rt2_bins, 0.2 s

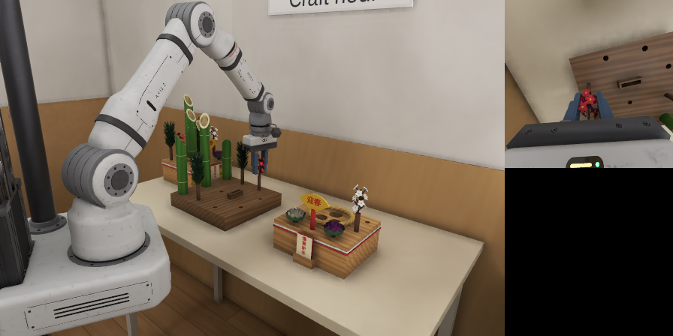R 546 312 118, -1 0 -100, -96 -27 1, 27. Base. Camera 70 -748 507, 37 87 -31, 92 -39 1

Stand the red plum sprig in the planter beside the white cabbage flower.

0 128 128 133 128 128 128 196 128 128 128
